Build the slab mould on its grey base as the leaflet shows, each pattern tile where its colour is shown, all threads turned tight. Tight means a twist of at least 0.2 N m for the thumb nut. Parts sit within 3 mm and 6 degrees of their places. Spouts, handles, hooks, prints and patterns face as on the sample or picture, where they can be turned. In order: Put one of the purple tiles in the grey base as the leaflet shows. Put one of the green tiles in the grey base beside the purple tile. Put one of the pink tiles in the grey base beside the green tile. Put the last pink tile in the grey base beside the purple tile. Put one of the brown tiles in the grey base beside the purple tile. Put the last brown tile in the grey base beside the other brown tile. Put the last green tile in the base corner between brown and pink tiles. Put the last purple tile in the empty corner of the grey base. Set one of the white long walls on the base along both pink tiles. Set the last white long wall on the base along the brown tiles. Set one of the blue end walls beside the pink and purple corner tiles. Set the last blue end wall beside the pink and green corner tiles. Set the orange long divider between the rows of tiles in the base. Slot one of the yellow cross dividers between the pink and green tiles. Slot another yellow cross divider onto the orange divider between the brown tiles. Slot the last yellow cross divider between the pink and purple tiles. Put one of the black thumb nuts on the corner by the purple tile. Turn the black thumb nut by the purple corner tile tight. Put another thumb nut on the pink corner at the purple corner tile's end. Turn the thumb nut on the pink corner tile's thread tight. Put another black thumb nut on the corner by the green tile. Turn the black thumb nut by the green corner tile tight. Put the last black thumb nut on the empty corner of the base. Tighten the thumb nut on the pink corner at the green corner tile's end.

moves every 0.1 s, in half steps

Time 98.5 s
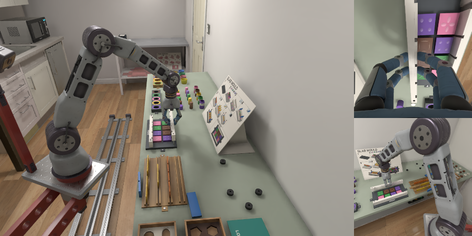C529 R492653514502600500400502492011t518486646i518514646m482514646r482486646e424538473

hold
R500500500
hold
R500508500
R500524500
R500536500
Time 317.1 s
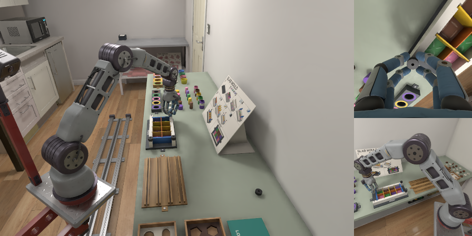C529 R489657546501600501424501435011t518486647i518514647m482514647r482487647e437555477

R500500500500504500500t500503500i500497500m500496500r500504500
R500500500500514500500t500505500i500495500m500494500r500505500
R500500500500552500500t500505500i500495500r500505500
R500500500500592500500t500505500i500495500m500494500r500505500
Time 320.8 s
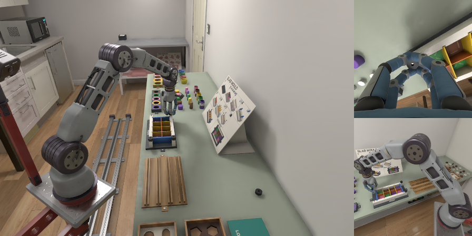C529 R489657546501600500458501409000t519492647i518501644m482510648r482502643e437555477

R501498503500452500500t499491498i500515501m500506497r500482502
R500498500502414501500t500485500i500522503m500513499r500476504
R500496500502392501500t500487501i500524504m500512500r500475505
R500500500500388500500i500518503r500482503
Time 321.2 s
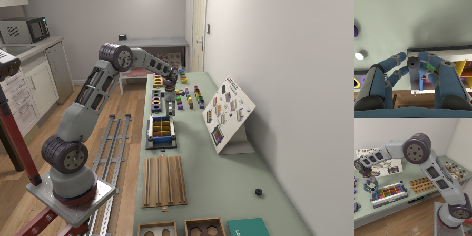C529 R489656546500600501514501401028t519478647i518522647m482521647r482479647e437554477

R500502500500388500500i500505500r500494500
R500500500500388500500i500499500r500499500
R500500500500388500500
R500500500501388498500i500498500r500501500
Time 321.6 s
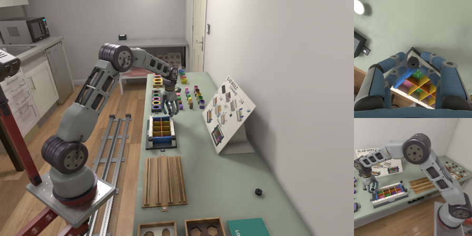C529 R489657546500600501580500440031t519477647i518524647m482523647r482476647e437555477

R500500500500388500500r500501500
R500500500500390500500
R500502500500390500500
R501500498500392500500
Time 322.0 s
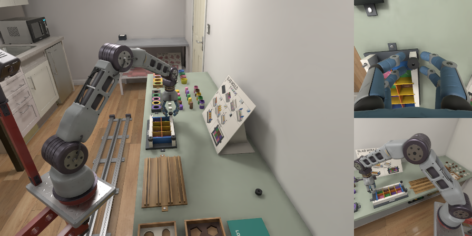C529 R489657546500600501599499513030t519477647i518524647m482523647r482477647e437555477

R505498491500416500500
R509498484500442500500
R511498481500458500500
R511500483500466500500
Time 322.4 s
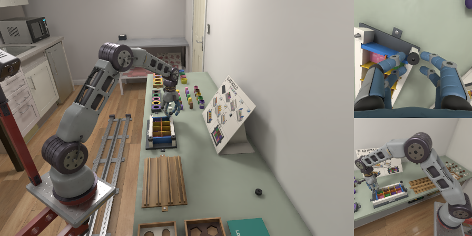C529 R490656543500600501586499552030t519477647i518524647m482523647r482477647e438554475

R509500491500480500500
R504500497500492500500
hold
R500500500
hold
Rt500504500i500496500m500496500r500504500
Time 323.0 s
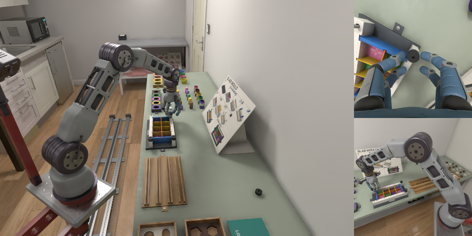C529 R491656542500600501582499557030t519477647i518524647m482523647r482477647e438554475

Rt500505500i500495500m500494500r500505500
Rt500505500i500495500r500505500
Rt500505500i500499500m500494500r500505500
Rt500501500m500494500r500505500
